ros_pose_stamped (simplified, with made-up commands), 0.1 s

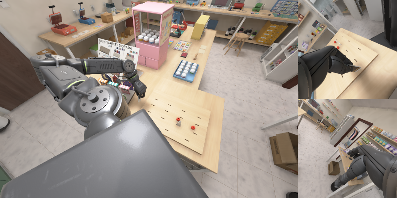R 480 -349 1313, 38 0 -92, 92 0 38, 81, tips 13 -10 103, 18 89 104, 3 90 105, -11 90 102, -24 88 86. L 256 425 966, -2 7 -100, -32 95 7, 0, tips 12 -30 106, 20 -43 106, 5 -43 106, -8 -35 50, -18 -34 45. Base. Head 57 54. Camera 91 62 1473, 32 50 -80, 84 -55 0
right_pose: {position: {x: 0.4797, y: -0.3492, z: 1.3126}, orientation: {x: 0.694, y: 0.693, z: 0.139, w: 0.139}}
right_gripper: {position: 0.0806}
right_thumb: {thumb_x: 0.0126, thumb_y: -0.0104, thumb_z: 0.1033}
right_index: {index_x: 0.0177, index_y: 0.0890, index_z: 0.1043}
right_middle: {middle_x: 0.0033, middle_y: 0.0897, middle_z: 0.1053}
right_ring: {ring_x: -0.0105, ring_y: 0.0899, ring_z: 0.1022}
right_little: {little_x: -0.0237, little_y: 0.0879, little_z: 0.0857}
left_pose: {position: {x: 0.2560, y: 0.4252, z: 0.9662}, orientation: {x: 0.161, y: -0.986, z: -0.035, w: 0.004}}
left_gripper: {position: 0.0000}
left_thumb: {thumb_x: 0.0123, thumb_y: -0.0304, thumb_z: 0.1055}
left_index: {index_x: 0.0195, index_y: -0.0426, index_z: 0.1056}
left_middle: {middle_x: 0.0050, middle_y: -0.0433, middle_z: 0.1061}
left_ring: {ring_x: -0.0081, ring_y: -0.0346, ring_z: 0.0500}
left_little: {little_x: -0.0179, little_y: -0.0344, little_z: 0.0451}
base: {forward: 0.0000, left: 0.0000, turn_left: 0.000}
head: {pan: 0.994, tilt: 0.935}

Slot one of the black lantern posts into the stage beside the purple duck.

right_pose: {position: {x: 0.4797, y: -0.3494, z: 1.3123}, orientation: {x: 0.694, y: 0.692, z: 0.138, w: 0.139}}
right_thumb: {thumb_x: 0.0125, thumb_y: -0.0103, thumb_z: 0.1033}
right_ring: {ring_x: -0.0106, ring_y: 0.0899, ring_z: 0.1022}
left_pose: {position: {x: 0.2042, y: 0.4866, z: 0.9722}, orientation: {x: 0.338, y: -0.940, z: -0.035, w: 0.012}}
left_thumb: {thumb_x: 0.0136, thumb_y: -0.0404, thumb_z: 0.1028}
left_index: {index_x: 0.0196, index_y: -0.0410, index_z: 0.1046}
left_middle: {middle_x: 0.0049, middle_y: -0.0391, middle_z: 0.1036}
left_little: {little_x: -0.0176, little_y: -0.0345, little_z: 0.0449}
head: {pan: 0.991, tilt: 0.935}
